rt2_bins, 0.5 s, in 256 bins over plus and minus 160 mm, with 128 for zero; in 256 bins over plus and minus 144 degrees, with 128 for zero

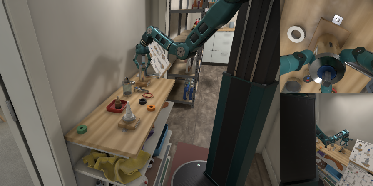R 234 -512 1027, 1 -1 -100, -63 78 -1, 47, tips 0 -31 151, 28 16 151, -28 16 151. Base. Camera 756 523 1381, -39 -82 -43, -90 44 -3

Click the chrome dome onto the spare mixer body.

0 128 128 137 128 128 128 198 128 119 133 140 135 137 116 135 137 128 128 128
